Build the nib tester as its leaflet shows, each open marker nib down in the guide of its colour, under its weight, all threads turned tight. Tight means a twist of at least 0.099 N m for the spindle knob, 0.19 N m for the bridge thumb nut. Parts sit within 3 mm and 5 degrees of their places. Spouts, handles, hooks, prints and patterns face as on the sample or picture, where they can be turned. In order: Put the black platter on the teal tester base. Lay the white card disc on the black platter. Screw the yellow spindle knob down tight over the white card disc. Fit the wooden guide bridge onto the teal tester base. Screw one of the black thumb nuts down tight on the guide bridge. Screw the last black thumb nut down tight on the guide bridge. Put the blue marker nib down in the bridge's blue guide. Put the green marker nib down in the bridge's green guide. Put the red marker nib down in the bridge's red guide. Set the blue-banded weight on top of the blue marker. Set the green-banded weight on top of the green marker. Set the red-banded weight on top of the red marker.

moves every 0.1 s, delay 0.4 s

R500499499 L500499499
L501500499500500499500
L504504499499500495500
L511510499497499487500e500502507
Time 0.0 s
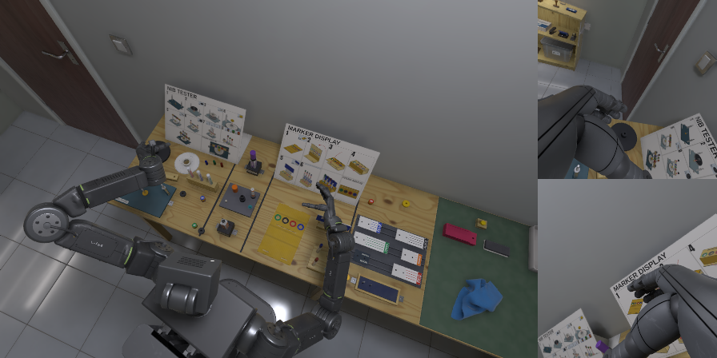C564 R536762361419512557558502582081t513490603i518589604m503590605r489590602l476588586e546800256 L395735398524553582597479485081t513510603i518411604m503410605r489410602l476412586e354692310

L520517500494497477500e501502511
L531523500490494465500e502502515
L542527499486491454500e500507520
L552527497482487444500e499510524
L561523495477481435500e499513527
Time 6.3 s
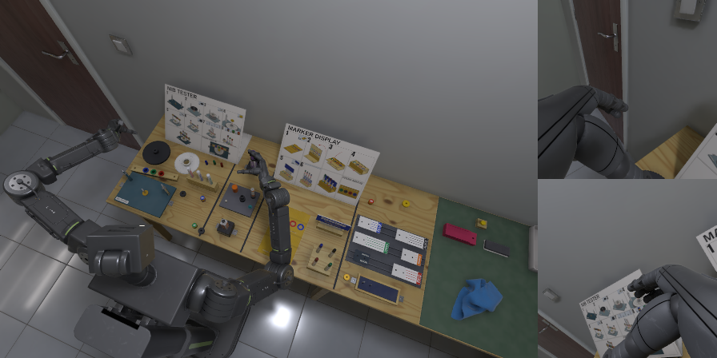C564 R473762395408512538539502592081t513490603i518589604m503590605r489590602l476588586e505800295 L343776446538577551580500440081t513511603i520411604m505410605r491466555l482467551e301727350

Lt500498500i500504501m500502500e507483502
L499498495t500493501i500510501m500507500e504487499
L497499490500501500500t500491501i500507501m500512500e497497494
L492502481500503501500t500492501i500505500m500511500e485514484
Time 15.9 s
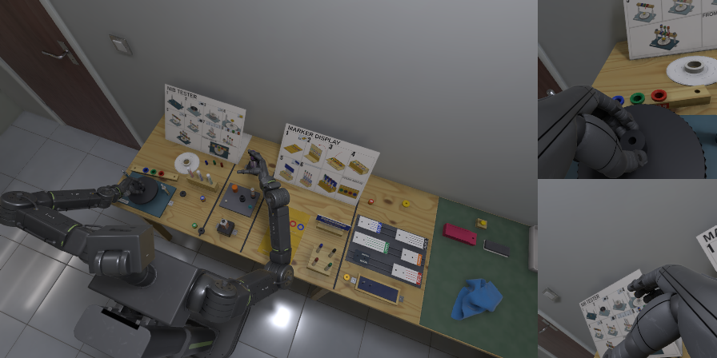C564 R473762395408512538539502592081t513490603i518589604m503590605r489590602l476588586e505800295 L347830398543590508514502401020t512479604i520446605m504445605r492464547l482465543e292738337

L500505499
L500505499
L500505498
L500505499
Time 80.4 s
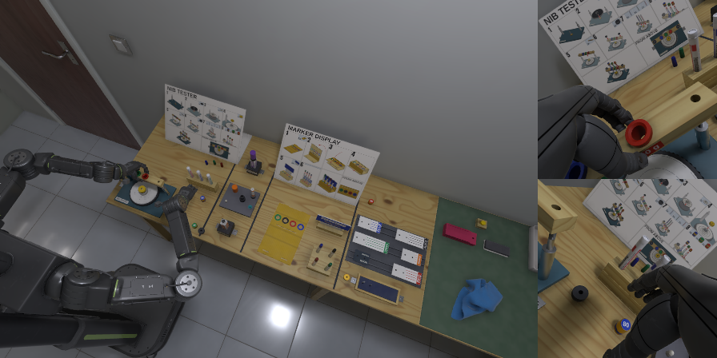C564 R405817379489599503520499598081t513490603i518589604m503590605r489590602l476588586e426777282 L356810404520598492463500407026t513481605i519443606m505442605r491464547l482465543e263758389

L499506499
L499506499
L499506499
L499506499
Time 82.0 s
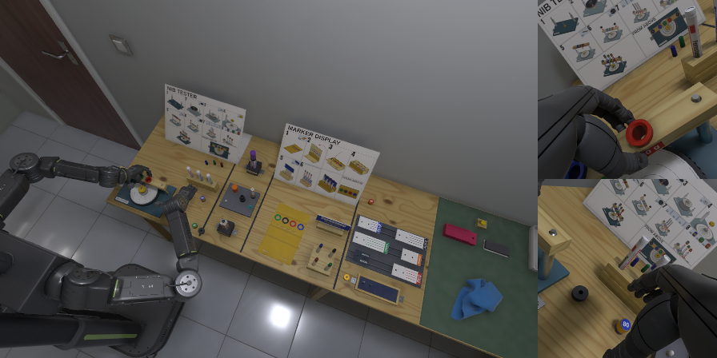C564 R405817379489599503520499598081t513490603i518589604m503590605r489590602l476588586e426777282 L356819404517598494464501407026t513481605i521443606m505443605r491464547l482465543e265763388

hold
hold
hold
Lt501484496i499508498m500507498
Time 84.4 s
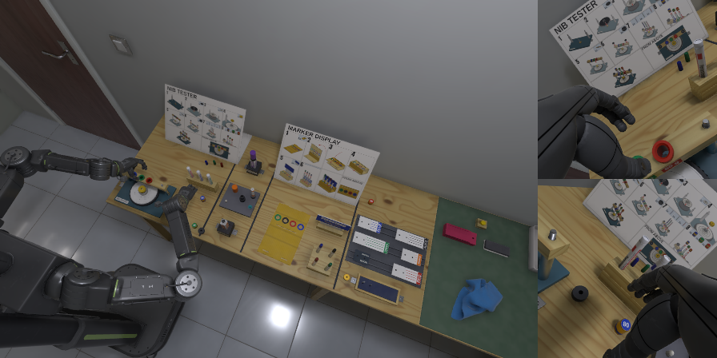C564 R404817379489599503520499598081t513490603i518589604m503590605r489590602l476588586e426777282 L355804405517598494464501407041t513487605i520434606m505434605r491466555l482468550e263754390

R465488499499515537500e501497498
R459482500497519546500e501498497
R457474501494523555500e501498497
R457466502489527563500e501498496
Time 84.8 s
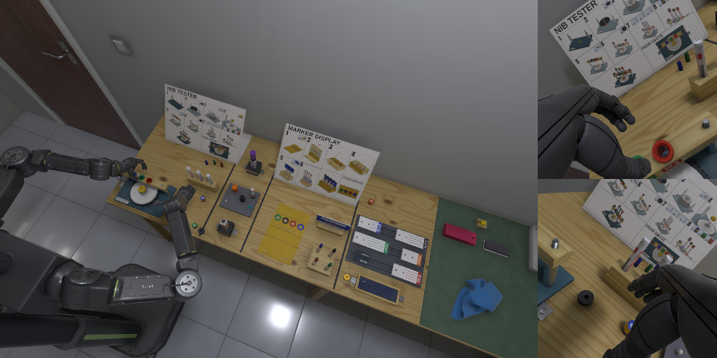C564 R400816379476597504525502597081t513490603i518589604m503590605r489590602l476588586e425777282 L355804405517598494464501407041t513487605i520434606m505434605r491466555l482468550e263754390

R461457504484531570500e501498496
R468449507478534577500e502497495
R479443510473536583500e502497495
R493440514468536589500e502496494
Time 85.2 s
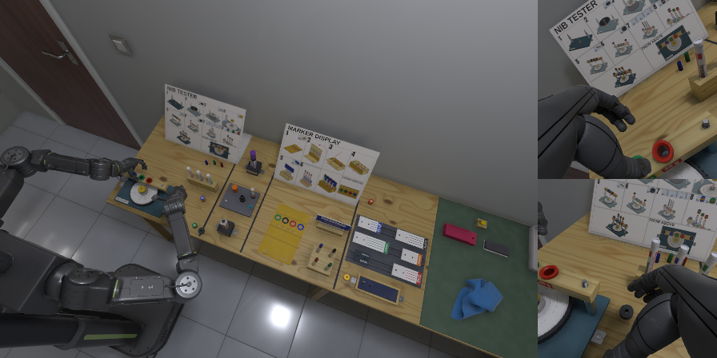C564 R386809380431572511540524589081t513490603i518589604m503590605r489590602l476588586e426776280 L355804405517598494464501407041t513487605i520434606m505434605r491466555l482468550e263754390

R509440517465536593500e502495494
R525443520463535596500e503493494
R539450521463534597500e503493494
R550460520464534597500
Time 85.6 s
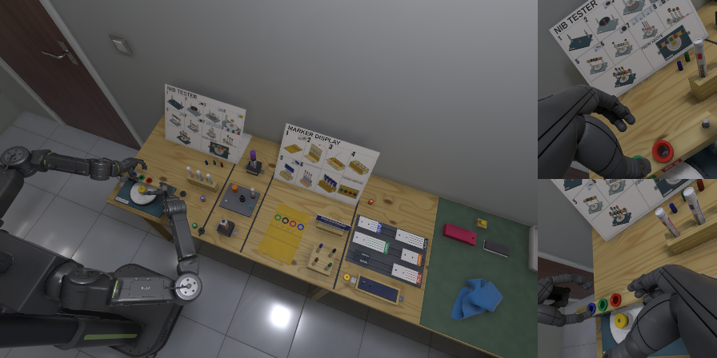C564 R375790383407500537524575561081t513490603i518589604m503590605r489590602l476588586e427774278 L355804405517598494464501407041t513487605i520434606m505434605r491466555l482468550e263754390

R557473517465534595500
R558489511465535592500
R554506503466535589500e504488495
R545521493465535585500e504488494
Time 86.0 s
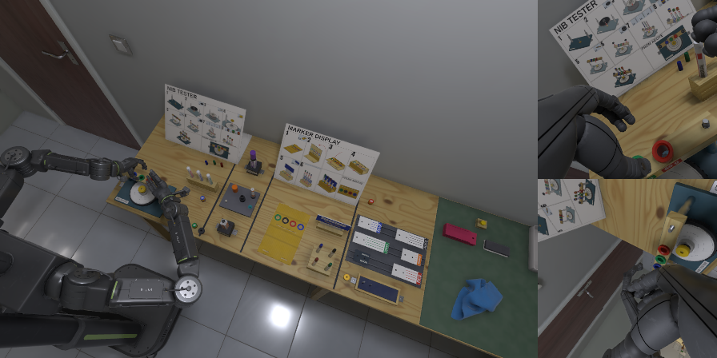C564 R385770391467448579448580531081t513490603i518589604m503590605r489590602l476588586e428771276 L355804405517598494464501407041t513487605i520434606m505434605r491466555l482468550e263754390

R533533484465534579500
R519540476464532573500
R506542469464531566500
R495540463465529559500
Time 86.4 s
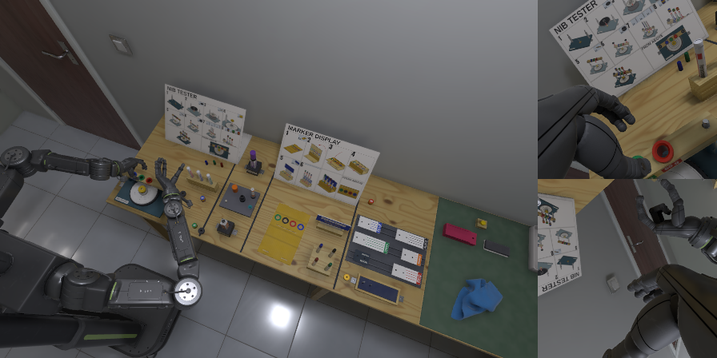C564 R407768396542491590410510543081t513490603i518589604m503590605r489590602l476588586e429767274 L355804405517598494464501407041t513487605i520434606m505434605r491466555l482468550e263754390

R486535460466527552500
R481529459468524544500
R479522461471520537500
R480516464474517529500
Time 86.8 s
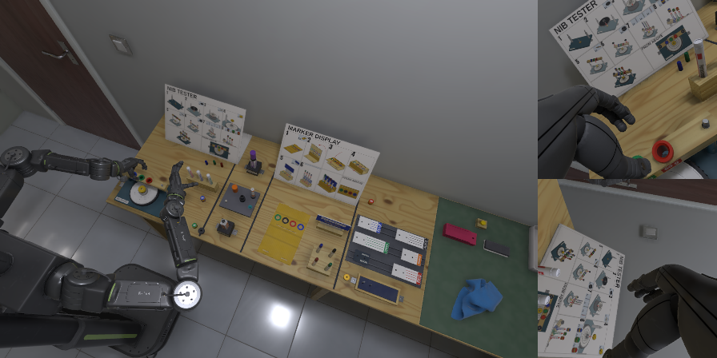C564 R414784387547566559445469578081t513490603i518589604m503590605r489590602l476588586e430764272 L355804405517598494464501407041t513487605i520434606m505434605r491466555l482468550e263754390

R482511470479513523500e502492498
R485507477484510516500e501495501
R490503485489506510500
R494501491494503505500
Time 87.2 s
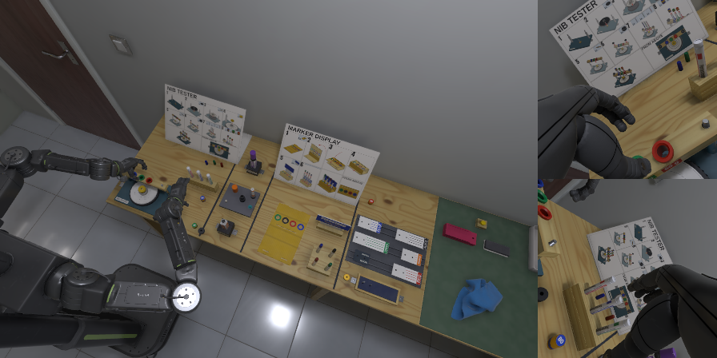C564 R408795372515597520483482597081t513490603i518589604m503590605r489590602l476588586e431761270 L355804405517598494464501407041t513487605i520434606m505434605r491466555l482468550e263754390

hold
hold
R499499500500500500500
R499499500
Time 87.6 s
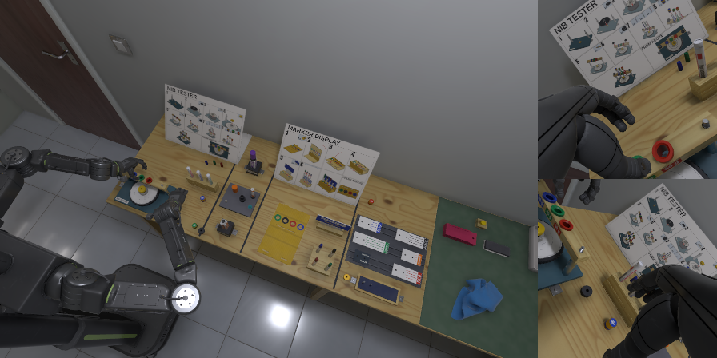C564 R403798364497600502496498600081t513490603i518589604m503590605r489590602l476588586e431760270 L355804405517598494464501407041t513487605i520434606m505434605r491466555l482468550e263754390

hold
hold
Rr500496501
Ri501500500m501500500r500476499l501487505
Ri502500500r501449481l504461502
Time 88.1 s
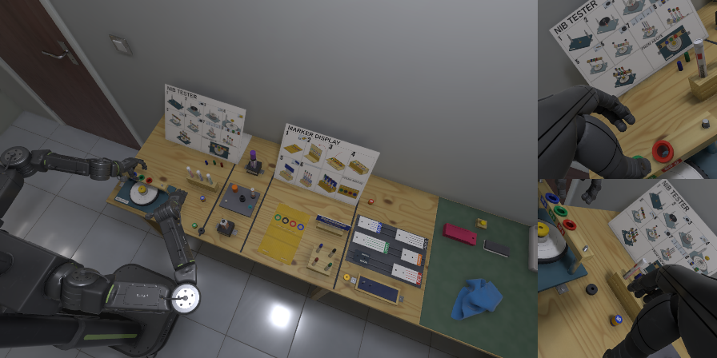C564 R403798364496600500497499600081t513490603i518589604m503590605r489590602l476588586e431760270 L355804405517598494464501407041t513487605i520434606m505434605r491466555l482468550e263754390

Rm502500500r502449459l506446482
Rr503469458l504458462
Rr502491473l503482463
hold
Rr500500495l501500494
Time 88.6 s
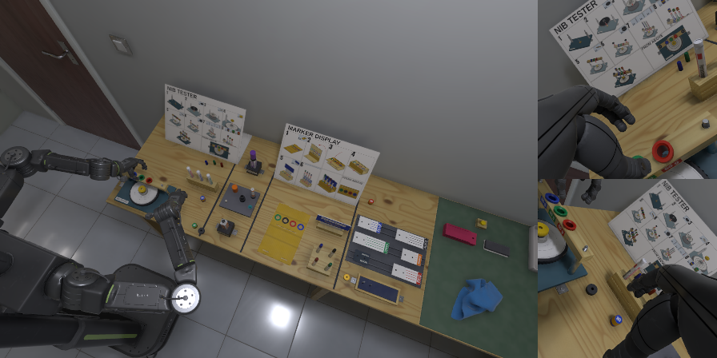C564 R403798364496600500497499600081t513490603i519589604m504590605r490542586l479551588e431760270 L355804405517598494464501407041t513487605i520434606m505434605r491466555l482468550e263754390

R498500500t500504501i500493501m500496500l500500498 L498498500
R498503503t500510501i500492501m500490500 L496494502499500498500
R497508508500499500500t500511501m500488500l500501499 L492487506498502496500
R495515515500498499500t500506500i500495500m500495500r500500499 L486477513496504493500
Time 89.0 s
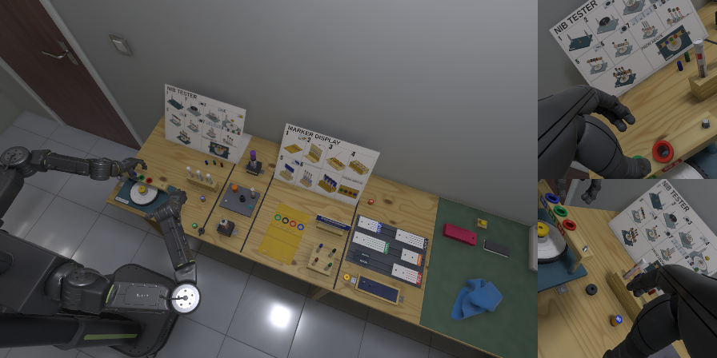C564 R403798364496600500497499600081t513489603i520589604m505590605r492533559l482533552e431760270 L355804405517598494464501407041t513487605i520434606m505434605r491466555l482468550e263754390

R492523523500497499500t500502500i500498500 L480467519495506491500
R490531531500497499500t500507501i500495501m500497500r500500499l500500499 L475457525493507488500e458485499
R489537537500497499500t500502500i500499500m500499500 L471450528492508485500e457484497
R489541540500496498500t500505500i500498500m500498500 L469446531491509484500
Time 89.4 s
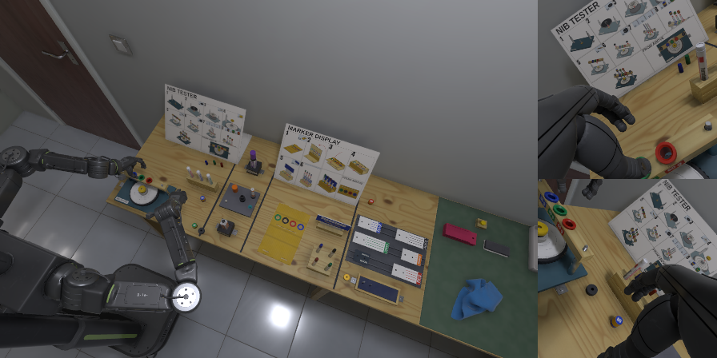C564 R402800366496600500496499600067t513500604i520580605m505579605r492534556l482533550e431762272 L354800406521598492463500407041t513487605i520434606m505434605r491466555l482468550e259753390

R489543542500496498500t500511500i500495500m500495500r500501498l500500499 L468444531491509483500
R489543542501496498500t500498500i501500500m500499500r500500501l500500501 L468444532491509483500
R489540540501496498500i500501500r500500501 L470446530492509484500
R490535534501496498500 L474452526493508486500
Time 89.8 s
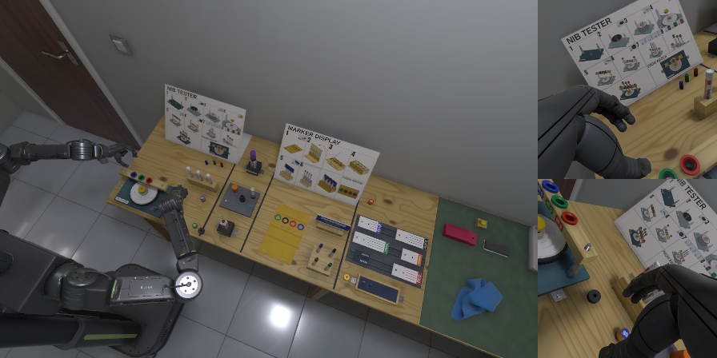C564 R399812378497600500492500600062t513503605i520577606m505578605r492533555l482533550e427772284 L345785415534592481454498411041t513487605i520434606m505434605r491466555l482468550e245749389

R492529527 L479461521494507488500
R495520519501498499500 L484472514495505491500
R497512512 L490482509497503494500
L495491503
